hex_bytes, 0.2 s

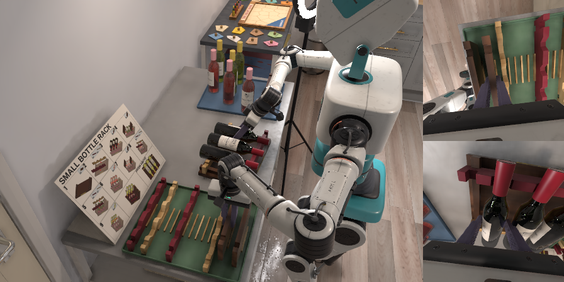R 107 992 1155, -43 88 18, -39 0 -92, 62. L 51 974 696, 0 100 0, -96 0 29, 15. Base. Camera 1060, 0 67 75, 100 1 0

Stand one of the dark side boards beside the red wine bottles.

7D880578C8008008008417DE812764801800839FFF800800800
